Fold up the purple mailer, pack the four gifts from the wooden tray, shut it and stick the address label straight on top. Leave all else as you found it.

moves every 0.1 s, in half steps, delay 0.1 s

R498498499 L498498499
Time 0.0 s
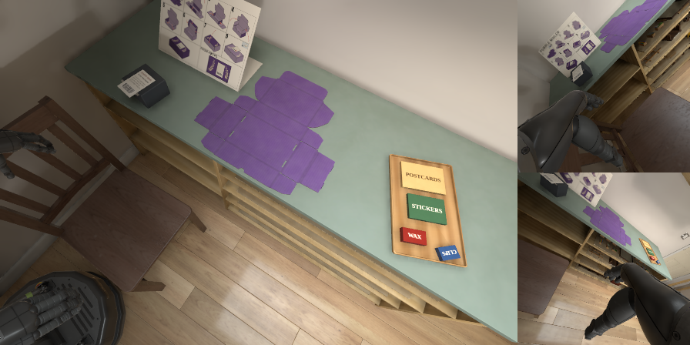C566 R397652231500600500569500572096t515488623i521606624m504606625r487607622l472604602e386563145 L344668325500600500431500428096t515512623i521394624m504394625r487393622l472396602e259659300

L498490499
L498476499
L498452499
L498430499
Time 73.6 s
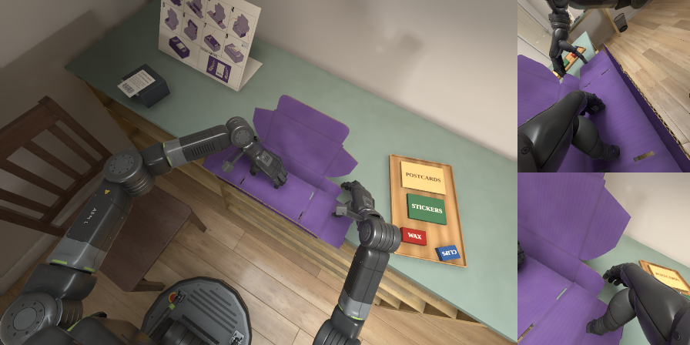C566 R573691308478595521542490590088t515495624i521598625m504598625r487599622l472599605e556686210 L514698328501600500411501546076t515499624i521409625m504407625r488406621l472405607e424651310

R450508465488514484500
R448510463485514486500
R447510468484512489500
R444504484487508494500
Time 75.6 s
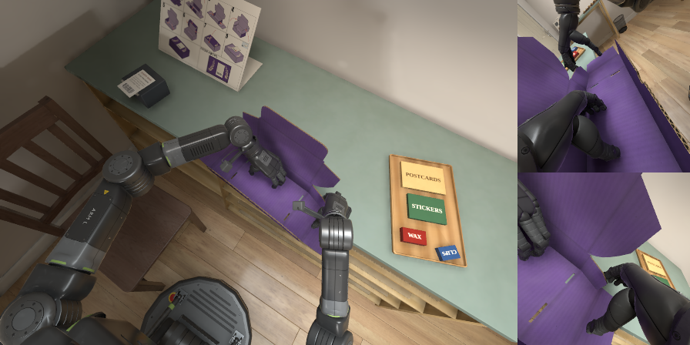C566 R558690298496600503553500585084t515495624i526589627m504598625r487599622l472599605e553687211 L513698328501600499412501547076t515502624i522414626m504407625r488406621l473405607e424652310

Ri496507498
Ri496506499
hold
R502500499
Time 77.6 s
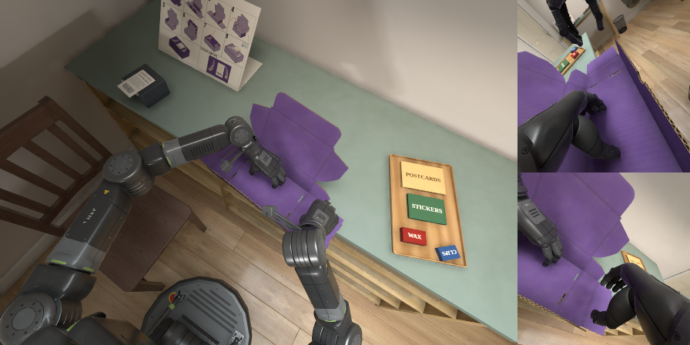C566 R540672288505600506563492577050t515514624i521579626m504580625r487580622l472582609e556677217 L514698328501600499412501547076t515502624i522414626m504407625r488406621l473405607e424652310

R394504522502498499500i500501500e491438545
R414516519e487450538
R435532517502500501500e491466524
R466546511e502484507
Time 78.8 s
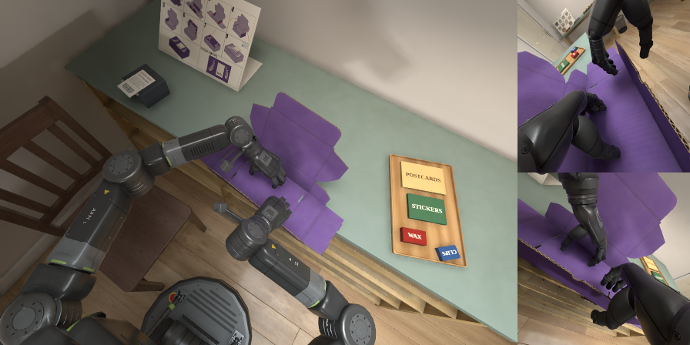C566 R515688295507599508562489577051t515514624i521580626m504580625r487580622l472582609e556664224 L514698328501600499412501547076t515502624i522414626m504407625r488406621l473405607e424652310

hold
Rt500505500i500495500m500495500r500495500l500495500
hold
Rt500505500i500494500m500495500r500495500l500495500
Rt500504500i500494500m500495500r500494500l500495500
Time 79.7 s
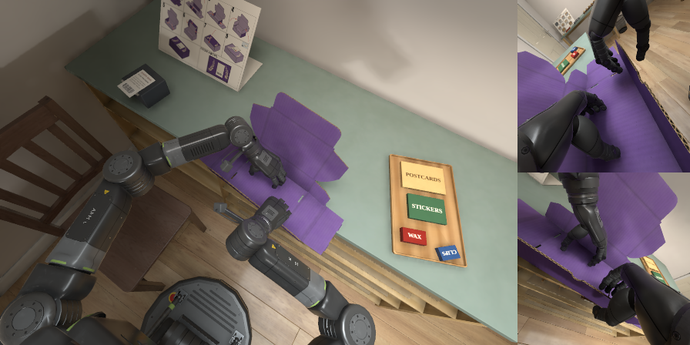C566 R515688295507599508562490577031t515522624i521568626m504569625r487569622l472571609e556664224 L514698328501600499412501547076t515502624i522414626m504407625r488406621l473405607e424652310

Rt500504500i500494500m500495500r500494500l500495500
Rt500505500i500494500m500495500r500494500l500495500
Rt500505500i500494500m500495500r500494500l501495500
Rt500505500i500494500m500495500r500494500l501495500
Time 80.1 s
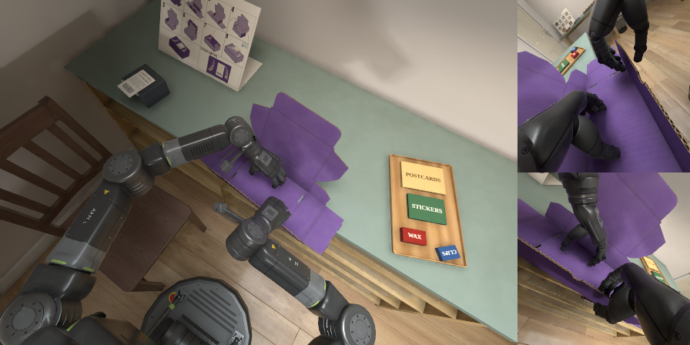C566 R515688295507599508562490577019t515528625i521560626m504563625r487561622l472565609e557664224 L514698328501600499412501547076t515502624i522414626m504407625r488406621l473405607e424652310

Rt500505500i500493500m500495500r500494500l500495500
Rt499505500i500493500m500495500r500494500l500495500
Rt499505500m500495500r500495499l500495500
Rt500505500m500495500l500495500
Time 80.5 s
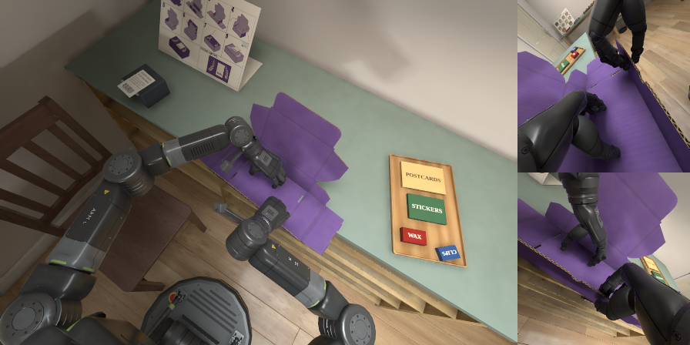C566 R515688295507599508562490577006t515534625i521553626m504556625r487553622l472558609e556664224 L514698328501600499412501547076t515502624i522414626m504407625r488406621l473405607e424652310

Rt500506500m500495500l500495500
Rt500504499i500495499m500500499r500495500l500493500
Rt501509497i500492498m500500499
Rt502514494i499490496m500499498r501498499
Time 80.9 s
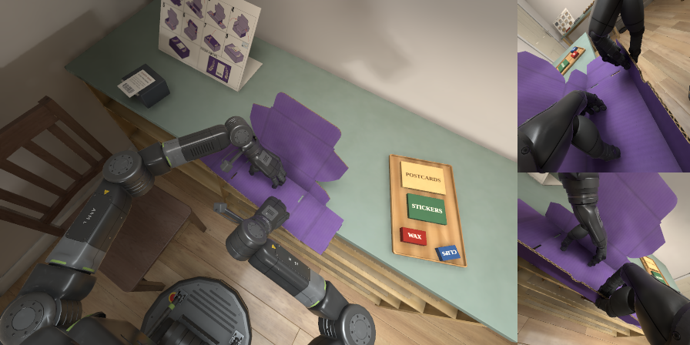C566 R515688295507599508562490577001t515536625i521550626m504553625r487550622l472551609e556664224 L514698328501600499412501547076t515502624i522414626m504407625r488406621l473405607e424652310

Rt502516494r501497499
Rt502516494i499491496m500497499
Rm500498500r500498499
Rr501497498 L501522498
Rt501515495 L501518498
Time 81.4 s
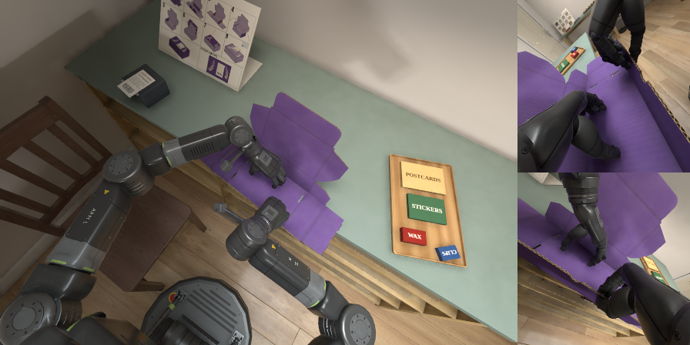C566 R515688295507599508562490578000t515537624i522550625m504551624r487550622l472549609e557664224 L514698328501600499412501547076t515502624i522414626m504407625r488406621l473405607e424652310

L501512498
L501502498
L499492498t500497500
L499484498t500496500i499499500
L499482498t500500499i500499500
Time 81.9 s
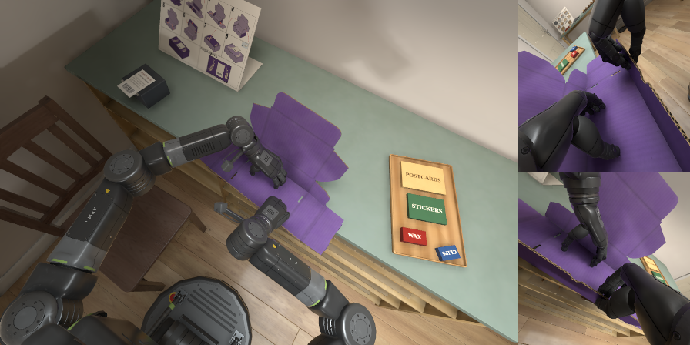C566 R516689295507599508562490578000t515536624i522550625m504551624r488550622l472549609e557664224 L514698328500600500412500547077t515499625i521408626m504408625r488406621l473405607e424651310

L499484498t500501500i500499500
hold
Lt500501500
hold
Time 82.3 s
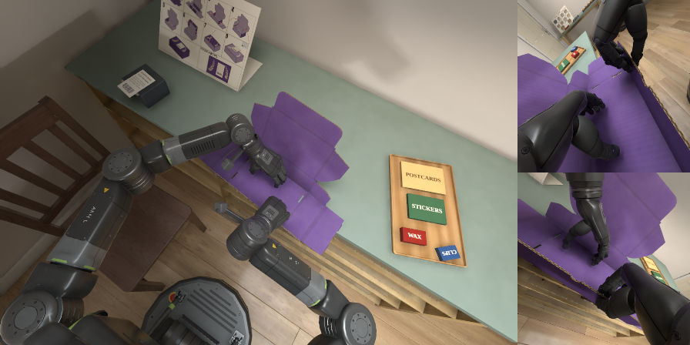C566 R515688295507599508562490577000t515537624i522550625m504551624r488550622l472549609e557664224 L514695328499600500411499547077t515499624i521407626m504407626r488406621l473405607e424650310

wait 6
R499498498 L499498496
hold
hold
R499498498
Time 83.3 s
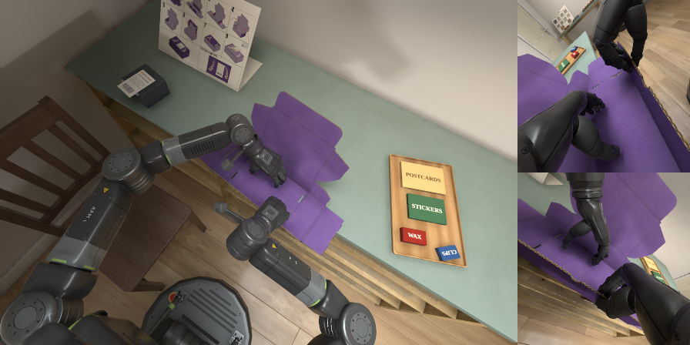C566 R515688295507599508562490577000t515537624i522550625m504551624r488550622l472549609e556664224 L513695327499600500411499546078t515500624i521407626m504407626r488406621l472405607e423650310

Rt502515495i498491497m500498499r500498499
hold
R503498497 L501498496
R509498496500498500500 L505498495
R516498494500496500500 L507498496
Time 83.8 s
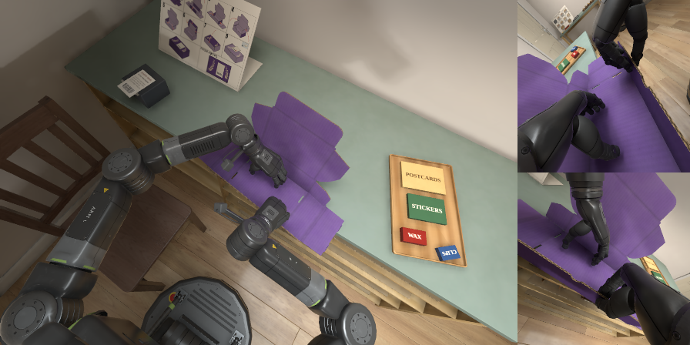C566 R516688295507599508562490578000t515536624i521550625m504551624r487550622l472549609e557664224 L514695327499600500411499546078t515500624i521407626m504407626r488406621l472405607e423650310

R524500494500494500500 L507496496
R531500494500492500500 L505496495
R533498495500492500500
R533498493500492500500
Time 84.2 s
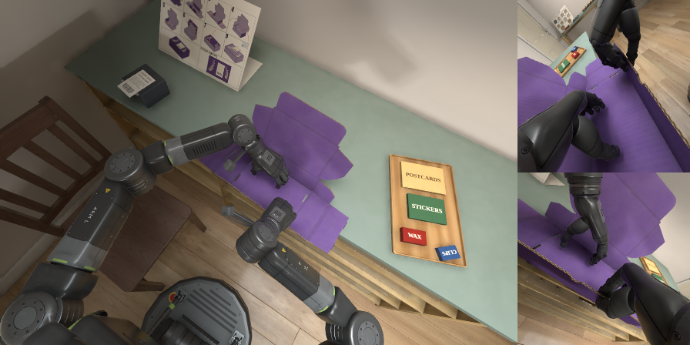C566 R521688294506599508558490581000t515536624i521550625m504551624r487550622l472549609e560664220 L515695327499600500411499546078t515500624i521407626m504407626r488406621l472405607e425650310

R531498492500492500500
R527498493500492500500
R520498495
R513498497502498501500
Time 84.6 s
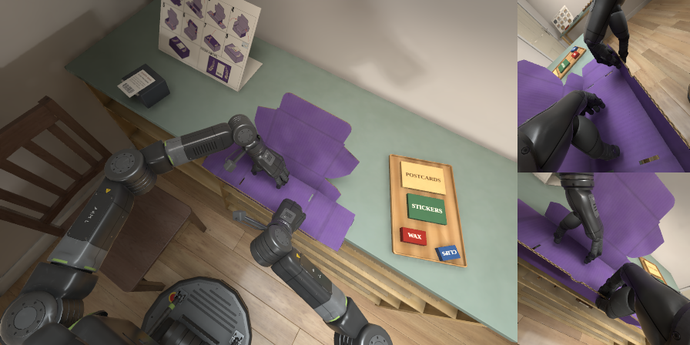C566 R527688293506599508554490584000t515536624i521549625m504551624r487550622l472549609e564663214 L515695327499600500411499546078t515500624i521407626m504407626r488406621l472405607e425650310

hold
R502498499
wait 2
Rt501511497i499494498 Lt500503500i500497500m500497500r500498500l500498499
Rt500504499i500498500m500499500r500499500 Lt500507500i500493500m500493500r500493500l500495497
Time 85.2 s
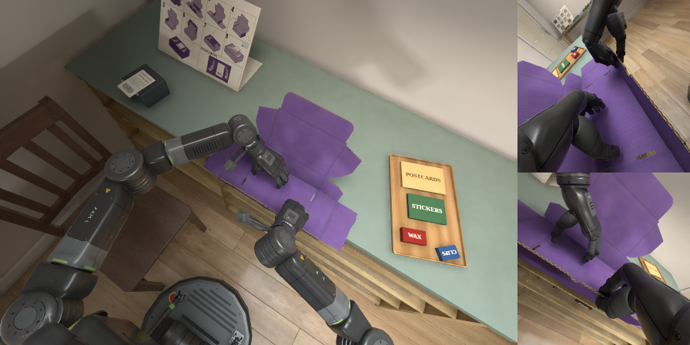C566 R528688293506599509553489584000t515536624i521549625m504551624r487550622l472549609e565664212 L515695327499600500411499546078t515500624i521407626m504407626r488406621l473405607e425650310

Rt500499500i500501500m500501500r500501500l500501500
Rm500502500r500502500l500502500
Rt500499500i500503501m500503500r500503500l500503500 Ll499496498
Rt500499499i500505501m500503500r500503500l500503500
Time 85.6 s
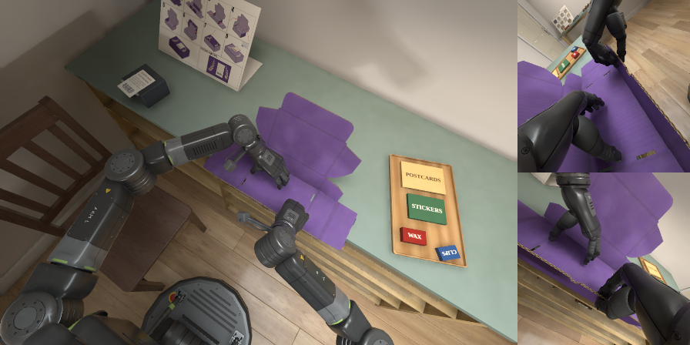C566 R528688293506599509554489584002t515533625i521549625m504552624r487551622l472550609e565664212 L515695327499600500411499546091t515507624i521400626m504400626r487399621l473403606e425650310

Rt500496499i500511501m500506500r500507500l500507500
Rt500490499i500515500m500512501r500510500l500515500
Rt500486500i500519499m500516501r500514500l500519500
Rt500484500i500519499m500516501r500516500l500520500
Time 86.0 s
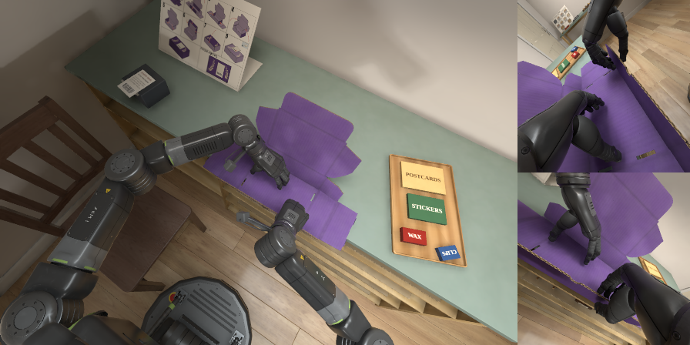C566 R528688293506599509554489584020t515527624i521561626m504562625r487560622l472562609e565664212 L515695327499600500411499546092t515507624i521400626m504400626r487399621l473402606e425650310

Rt500484500i500518499m500517500r500518500l499518500
Rt500485500i500516500m500517500r500520500l501515500
Rt500491500l501508500
Rt500497500r500507500
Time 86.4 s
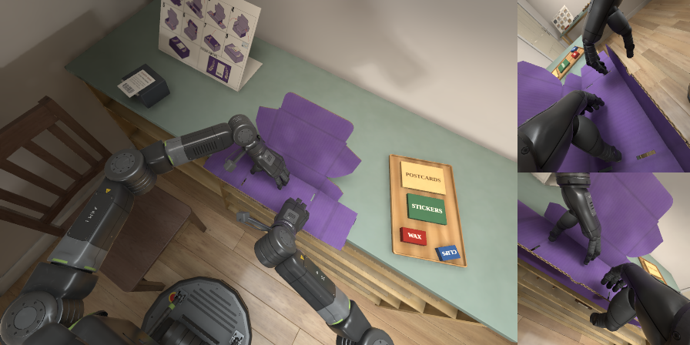C566 R528688293505599509554489584062t515507624i521584625m504584625r487584622l472586610e565664212 L515695327499600500411499546092t515507624i521400626m504400626r487399621l473402606e425650310

Rl500503500
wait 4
L499502498500498500500
L499506498
L497512495
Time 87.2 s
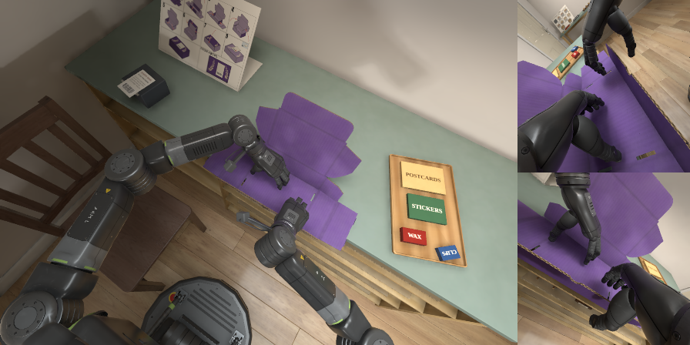C566 R528688293505599509554489584066t514506624i521587625m504587625r487588622l472590609e565664212 L515696327499600500411499546092t515507624i521400626m504400626r487399621l473402606e425650310

R499494498 L497516495
R497482497 L497520495
R495466495500498500500 L499520498
R495452495e502470509 L497524497
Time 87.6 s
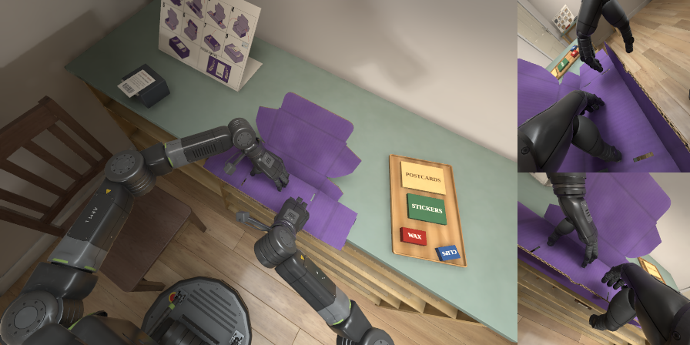C566 R528686293506599509553489584066t514506624i521587625m504587625r487588622l472590609e565663213 L515698326500600500411500546091t515507624i521400626m504401625r487399621l473402606e424651310

R498442493 L497530497m500499501
R509440490501498498500 L496532499501500504500m500498501
R527452485502494499500 L496534499
R555470480505488497500 Lm500497502
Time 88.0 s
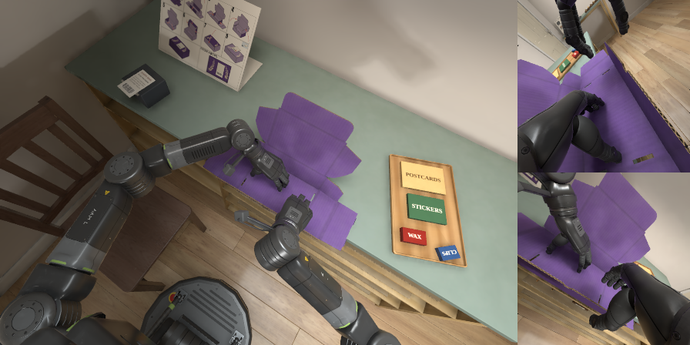C566 R528675291506599510552489585066t515506624i521587625m504587625r487588622l472590609e566657214 L515699326502600500411502545092t515508624i521400626m504402624r487399621l473402606e424652310

R579486477509482496500
R598498476509482496500 Lt500498501m500496502
R607506482508484500500e538504394
R607512497507488506500 Lt500497501m500495503
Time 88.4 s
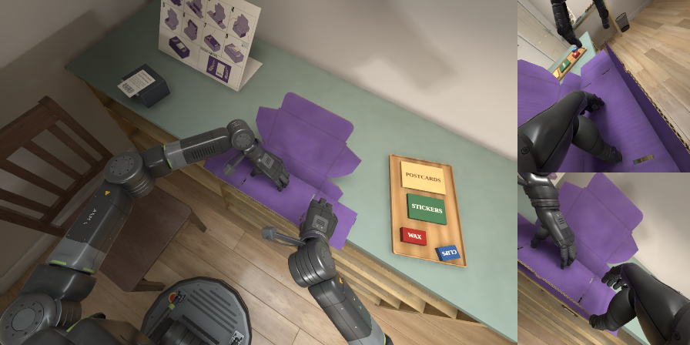C566 R545673287507599516542483589066t515506624i521587625m504587625r487588622l472590609e573657199 L516699326502600500411502545092t515508624i521400626m504402624r487399621l473402606e424653310

R607518511503492511500 Lm500494503
R607522526500496515500 Lm500494502
R604526536499500518500 Lm499494502
R594528541500502521500 Lt500497500m499493501
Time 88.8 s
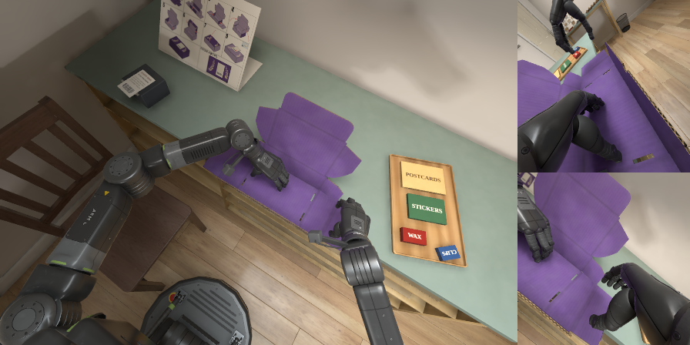C566 R566677289498598517538485591066t515506624i521587625m504587625r487588622l472590609e577658186 L515698326503600500411503545091t515507625i521400626m505402625r487399621l473402606e423653310

R583532544500500521500
R566536546503500518500
R549538549506500516500 Lm499492501
R528538547506500514500
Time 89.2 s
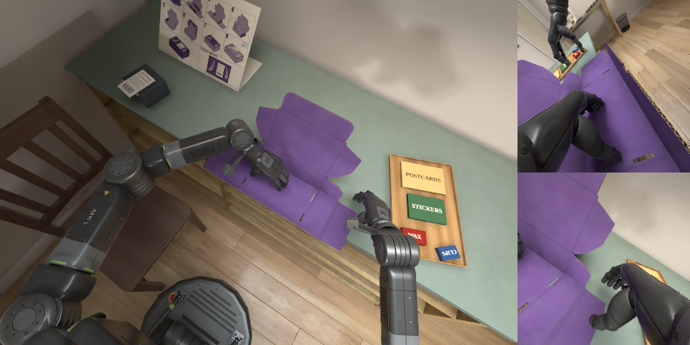C566 R581684298484597518540490591066t515506624i521587625m504587625r487588622l472590609e575660191 L515698326503600500411502545092t515507624i521400626m505401625r487399621l473402606e423653310

R512532545507498512500
R492524537504498507500 Lt499496501
R477516531503500505500 Lm498491501
R466508526e494500515
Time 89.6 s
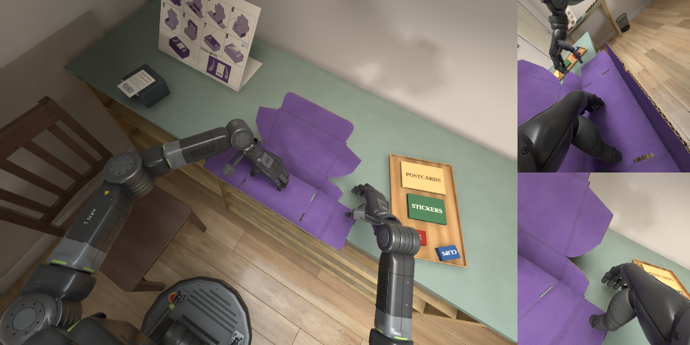C566 R582690306476595521540490591066t515506624i521587625m504587625r487588622l472590609e572664198 L515698326503600500411502545092t515507624i521400626m505401625r487399621l473402606e424653310

R467506520
R473502515 Lm498491501
R482504512
R492502506 Lm498491501
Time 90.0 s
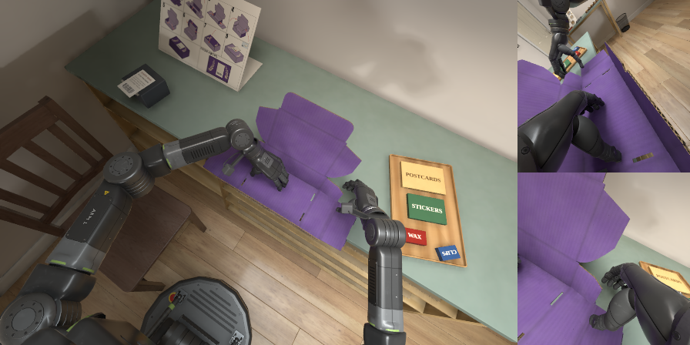C566 R576691310476594522540489591066t515506624i521587625m504587625r487588622l472590609e571664201 L515698326503600500411502545091t515507624i521400626m504401625r487399621l473402605e424653310

hold
R500500500 Lm498490501
hold
Lm498490500
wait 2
R503500503 Lm498490500
hold
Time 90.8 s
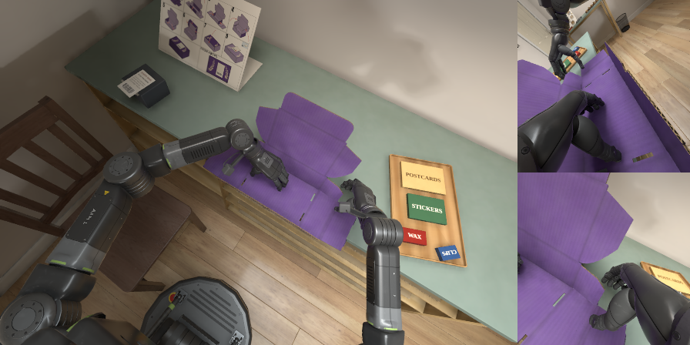C566 R576691310476594522540489591066t515506624i521587625m504587625r487588622l472590609e571664201 L515698326503600500411502545091t515506624i521400626m504400625r487399621l473402605e423653310

hold
Lm498489500
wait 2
R499502498499500498500 Lm497489500
R494504492497502497500
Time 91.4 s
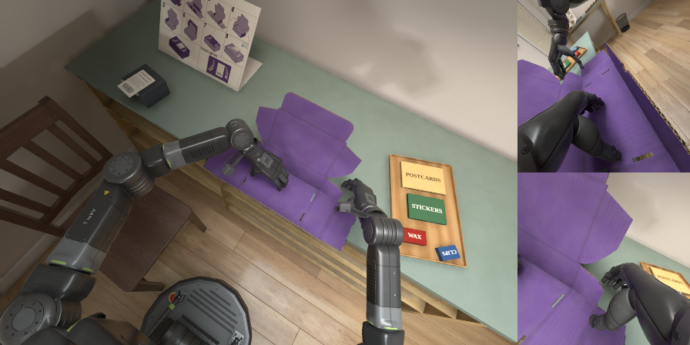C566 R576691311476594522540489591066t515506624i521587625m504587625r487588622l472590609e571664201 L515698326503600500411502545091t515506624i521400626m504400625r487399621l473401605e424653310

R488504484495504496500
R485506479493506496500
R480506476491506493500
R478506475490506491500
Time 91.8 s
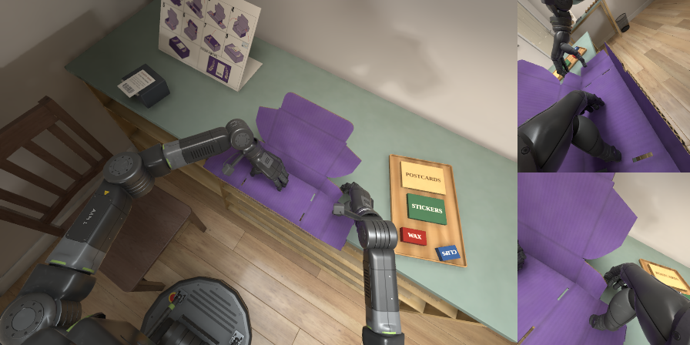C566 R573692307479596519543491590066t515506624i521587625m504587625r487588622l472590609e571664199 L515698326503600500411502545091t515506624i521400626m504400625r487399621l473401605e424653310

R476504475490508491500
R475502476490510491500 Lt500498501
R473504478492510492500 Lm498488499
R472502480492508492500
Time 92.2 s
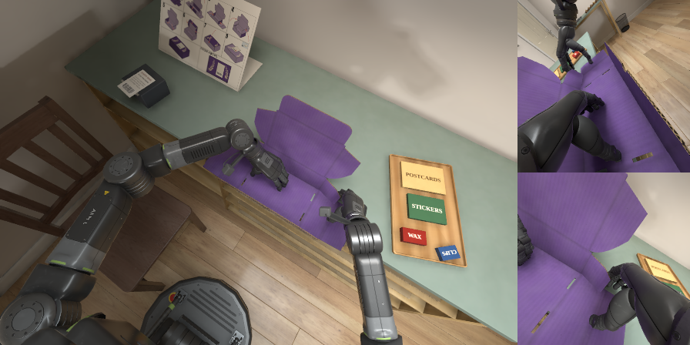C566 R569693302487598514548494588066t515506624i521588625m504587625r487588622l472590609e572664197 L515698326503600500411502545091t515506625i521400626m504400625r487399621l473401605e424653310

R471502484492508492500
R470500487494506492500 Lt500499500m500495500
R469500491495504496500 Lt500494502i500503501m500503501
R473500494496502499500i501498500 Lt500487502i500507501m501506501
